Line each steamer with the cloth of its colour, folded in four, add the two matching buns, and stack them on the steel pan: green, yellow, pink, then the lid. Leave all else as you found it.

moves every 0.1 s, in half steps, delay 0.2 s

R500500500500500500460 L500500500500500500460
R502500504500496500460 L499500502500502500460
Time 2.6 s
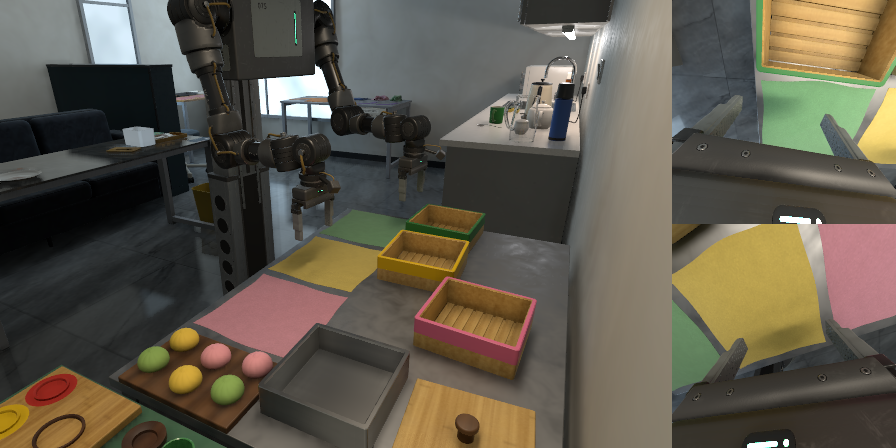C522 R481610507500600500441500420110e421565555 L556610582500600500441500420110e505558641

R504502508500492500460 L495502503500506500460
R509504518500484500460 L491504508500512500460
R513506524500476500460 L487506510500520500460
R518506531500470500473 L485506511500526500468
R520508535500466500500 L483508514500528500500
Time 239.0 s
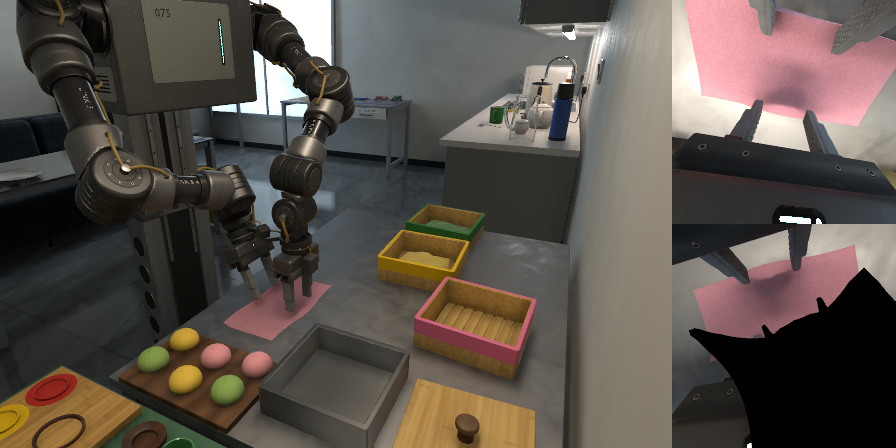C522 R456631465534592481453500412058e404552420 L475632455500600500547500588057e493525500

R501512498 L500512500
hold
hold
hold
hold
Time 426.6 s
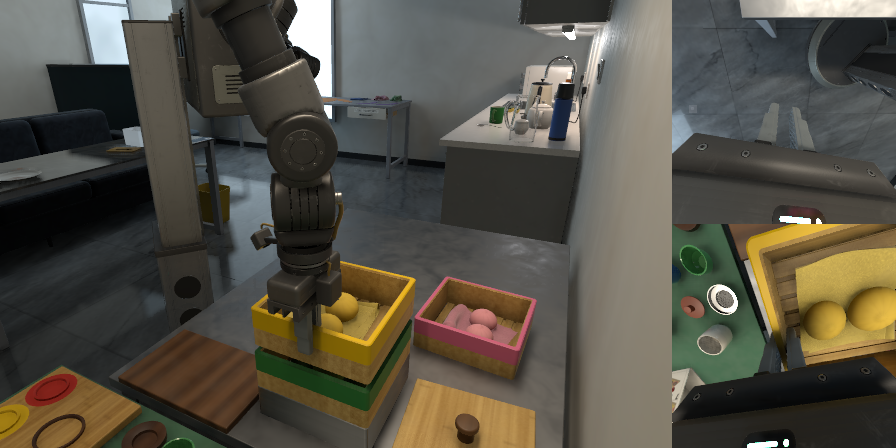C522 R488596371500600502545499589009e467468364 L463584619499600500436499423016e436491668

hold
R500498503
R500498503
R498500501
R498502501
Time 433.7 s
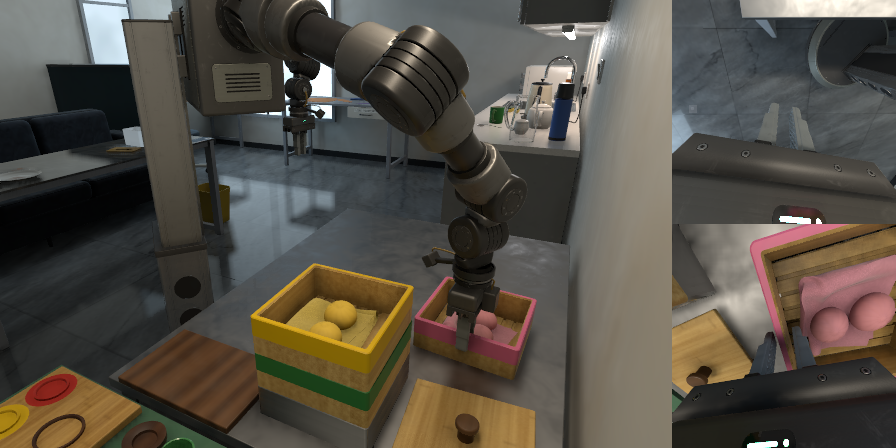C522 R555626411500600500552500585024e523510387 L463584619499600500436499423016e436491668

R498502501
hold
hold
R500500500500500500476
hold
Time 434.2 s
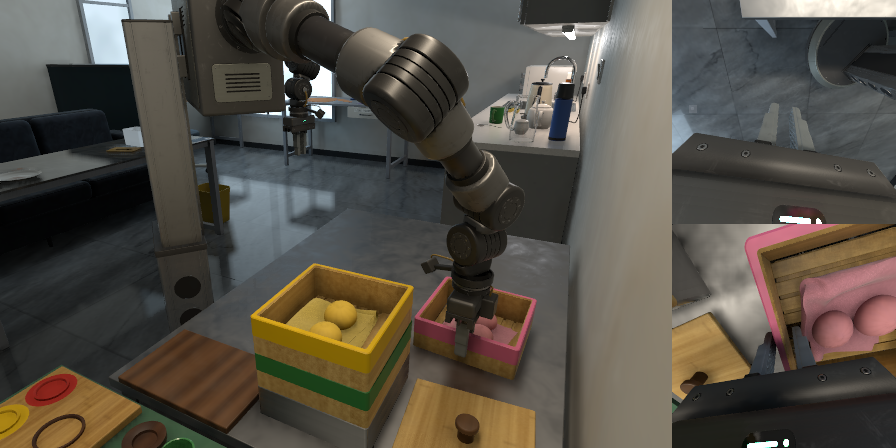C522 R555628411500600500552500585024e523511388 L463584619499600500436499423016e436491668

hold
hold
hold
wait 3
R500494500
R500490500
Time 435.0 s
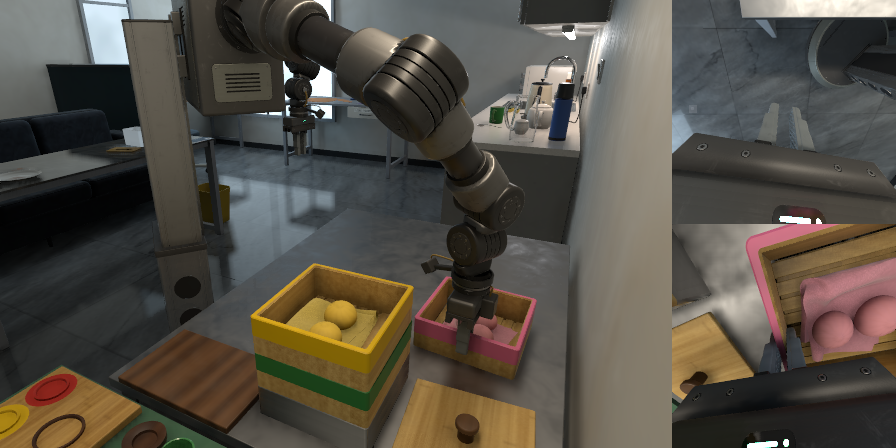C522 R555628411500600500552500585009e523511388 L463584619499600500436499423016e436491668

R501480502
R501470502
R501460502
R498450501503500497500
R497444505
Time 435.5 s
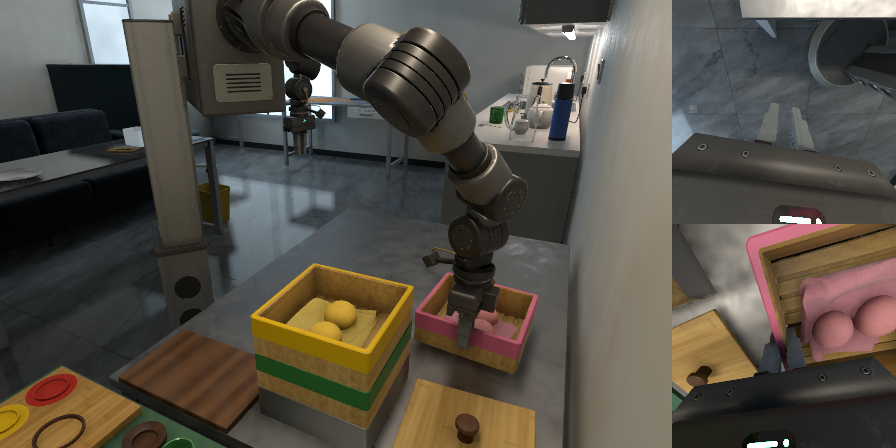C522 R555622411500600499552501585009e522508386 L463584619499600500436499423016e436491668

R492440506
R485438510
R479436515
R475438517
R471440518503500500500
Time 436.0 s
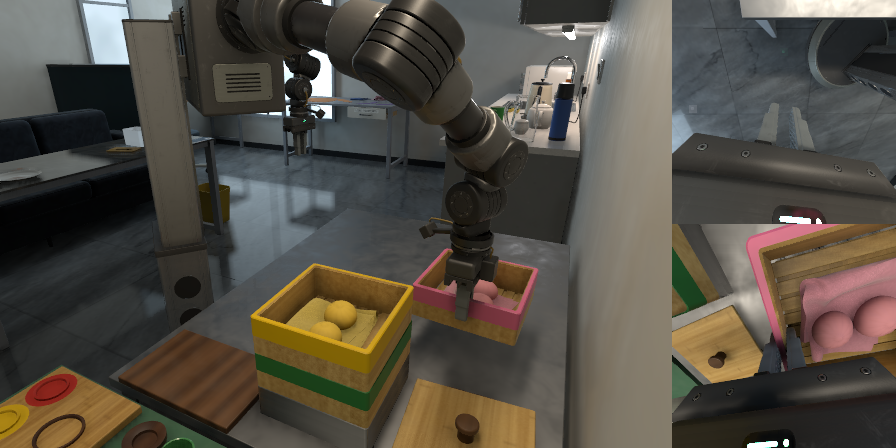C522 R553607413500600499552500585009e518499381 L463584619499600500436499423016e436491668

R470444517
R467446514503498500500
R464448509502496499500
R460448504502496499500
R452450501503496500500
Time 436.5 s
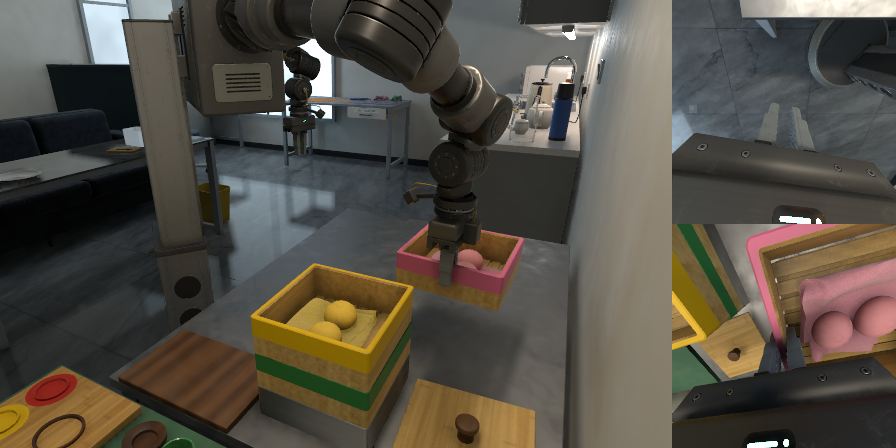C522 R543592416500600499551501586009e512491376 L463584619499600500436499423016e436491668

R449452500504496499500
R448456499
R448462499503496500500
R445466499
R446470500502496499500
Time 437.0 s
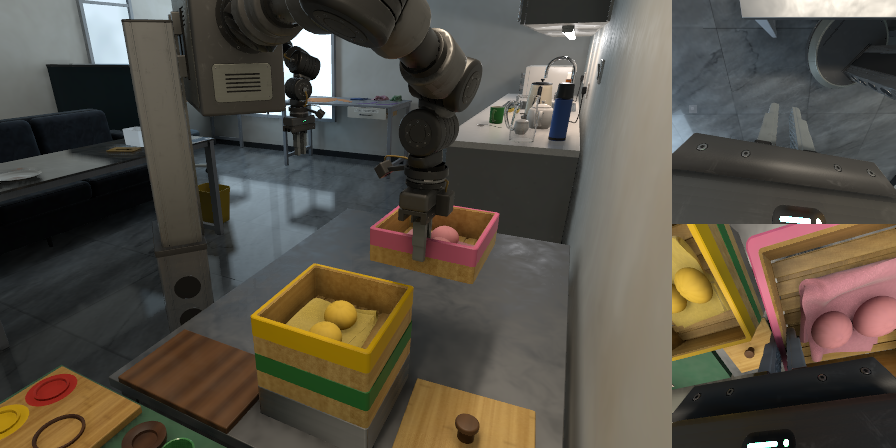C522 R531581416500600500548500588009e503482371 L463584619499600500436499423016e436491668

R450476499
R455480498
R463484499503498500500e471484493
R472488500e474490493
R482492500
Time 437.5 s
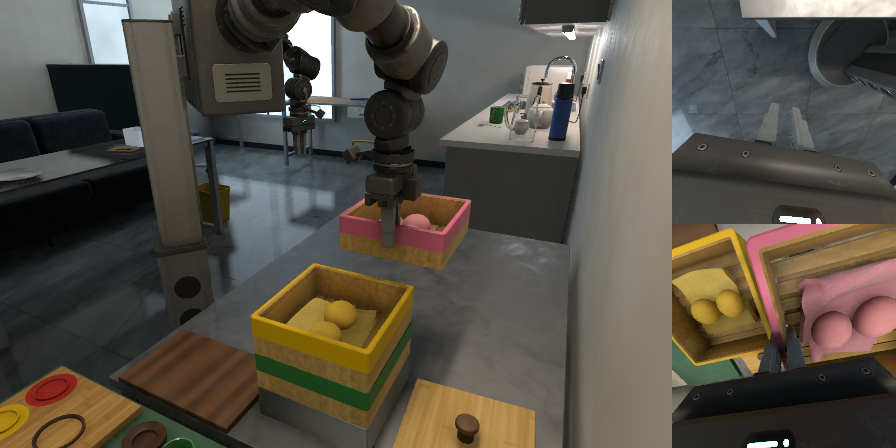C522 R518576415500600500546500589009e495475368 L463584619499600500436499423016e436491668

R487494500
hold
R498496501
R498496501503500497500
hold
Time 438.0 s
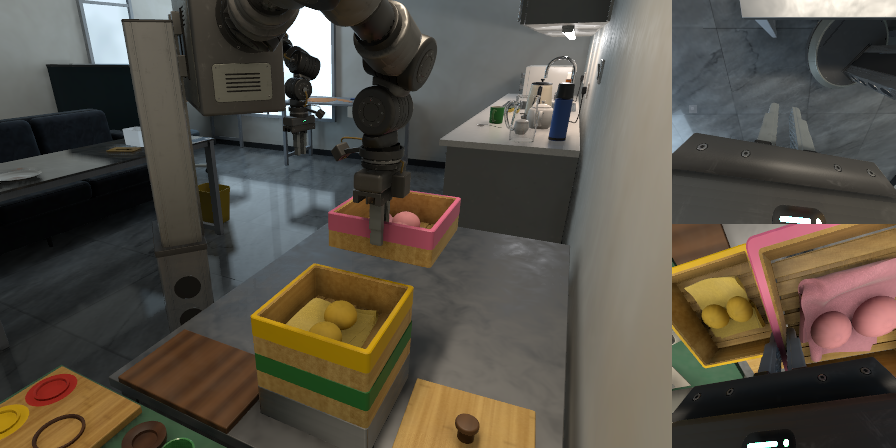C522 R515575415500600500546500589009e493474368 L463584619499600500436499423016e436491668

hold
R499496498
R496496495
R490496488
R485496479
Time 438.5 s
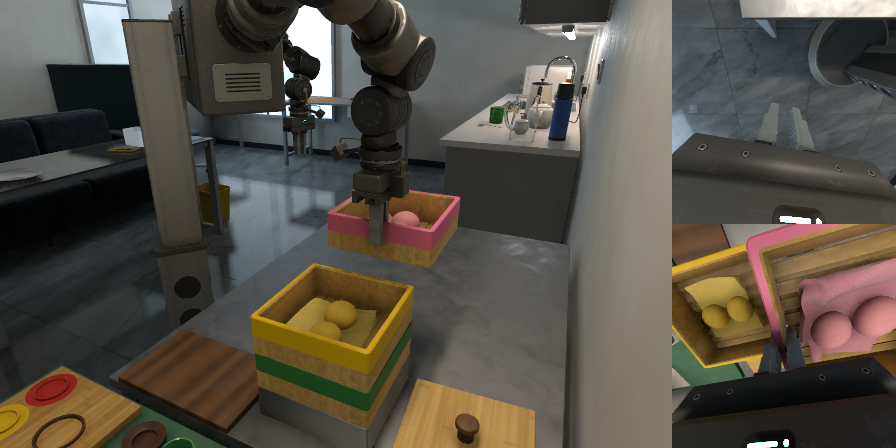C522 R515575414500600500546500589009e492473367 L463584619499600500436499423016e436491668

R479496471
R475498463
R469498456
R466496448
R464496447504500499500
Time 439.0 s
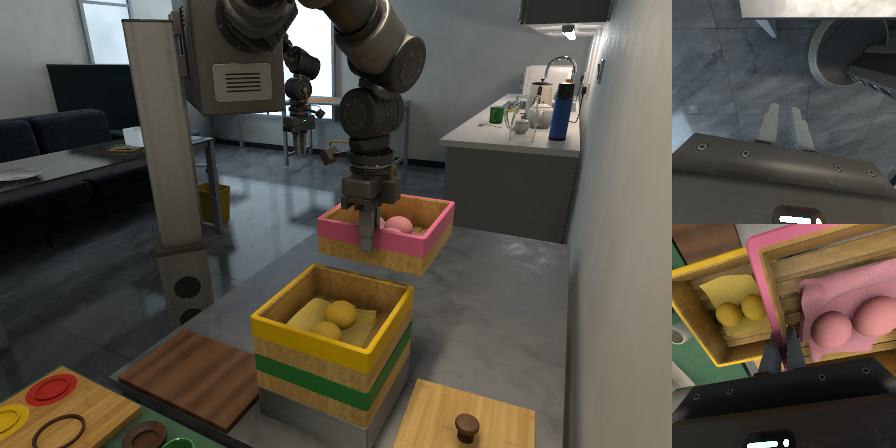C522 R509575405500600500545500589009e482467366 L463584619499600500436499423016e436491668

R464498447
R464498447
R464498447500500497500e444482504
R466498445e443484505
R466498445e449486508
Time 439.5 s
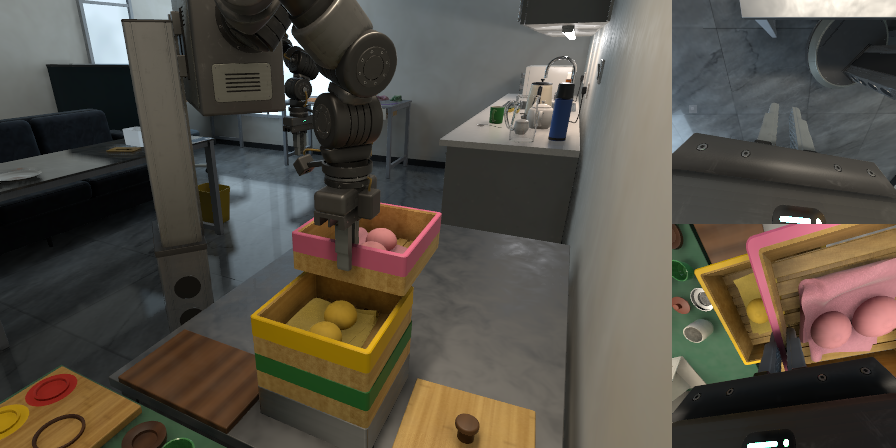C522 R500576390500600501545499589009e466459366 L463584619499600500436499423016e436491668

R463498445e454488509
R464498447502500499500e457490507
R468502451e465496505
R474506459e473500504
R480510470e481506502
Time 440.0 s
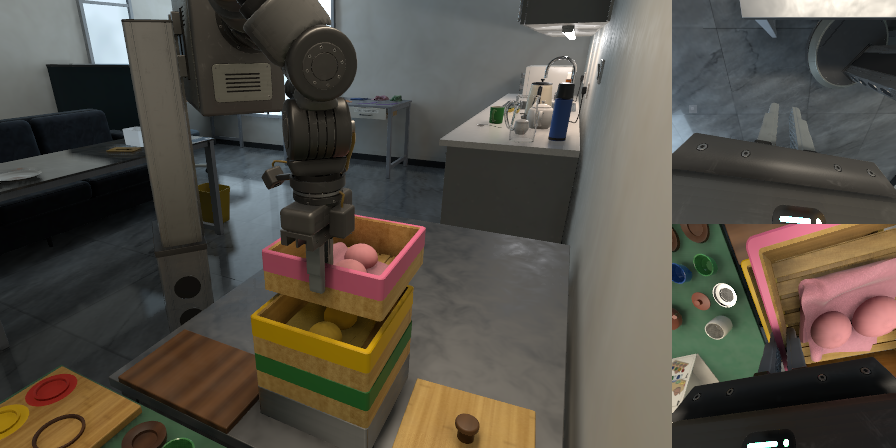C522 R491576376500600501545499589009e455456367 L463584619500600500436499423016e436491668

R490508482e490508500
R497508493
R499508498
hold
hold
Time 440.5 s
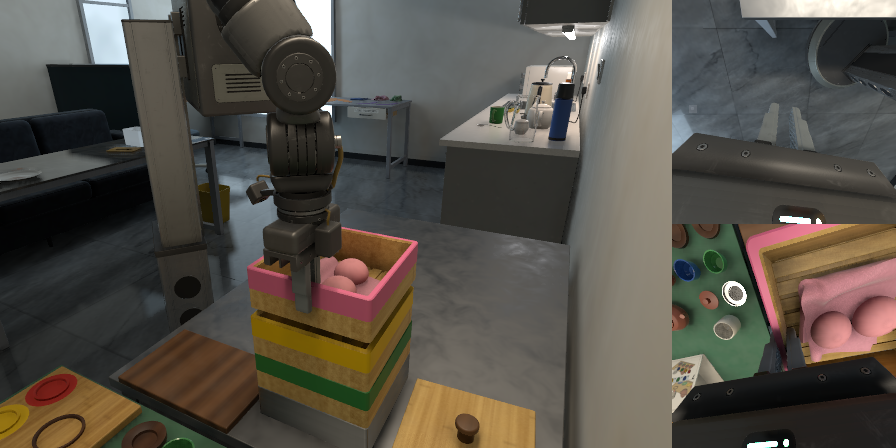C522 R488580371500600501545499589009e453458367 L463584619500600500436499423016e436491668

R498496501
hold
hold
R500498503
R500500503
R501502502504498499500
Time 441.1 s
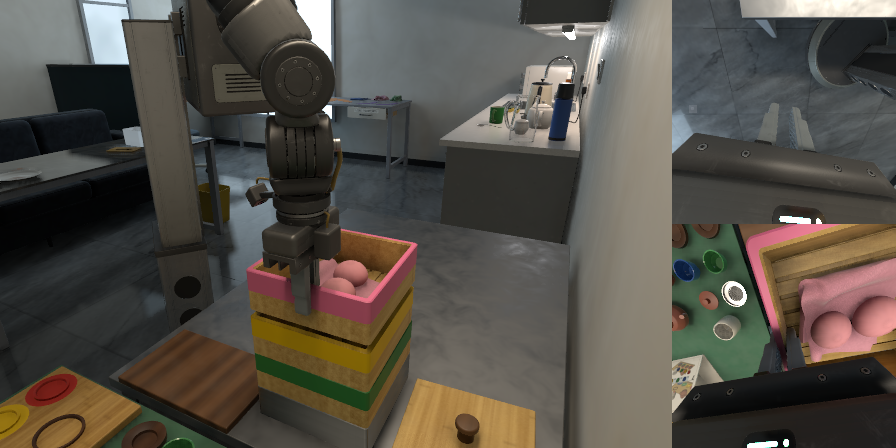C522 R488580371500600501545499589009e453458367 L463584619499600500436499423016e436491668

R500504500
R498504501
R500504503
R500502503
R501502502
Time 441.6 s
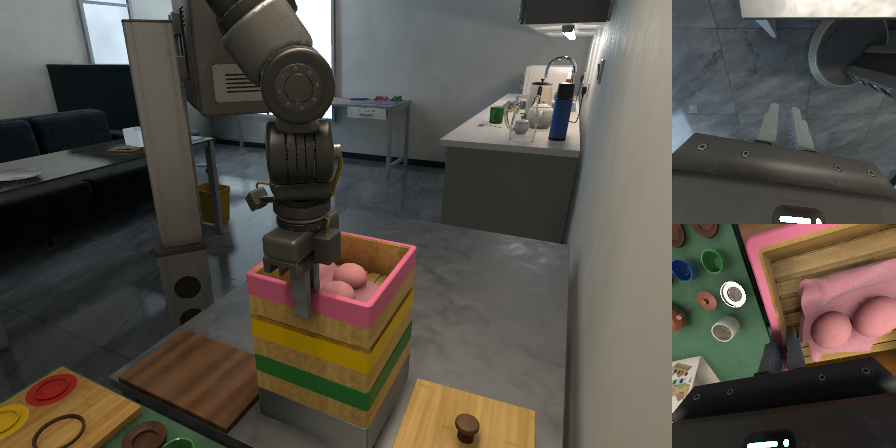C522 R488582371500600502544498590009e454459367 L463584619499600500436499423016e436491668

R501504502
R498504501
R498502501
R498500501
R500500503
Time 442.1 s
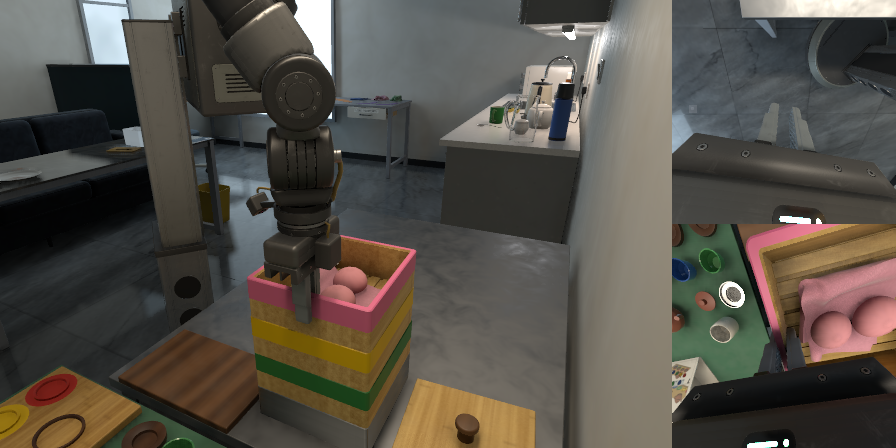C522 R488583371501600501544499590009e454461366 L463584619499600500436499423016e436491668

hold
hold
R500498500
hold
hold
hold
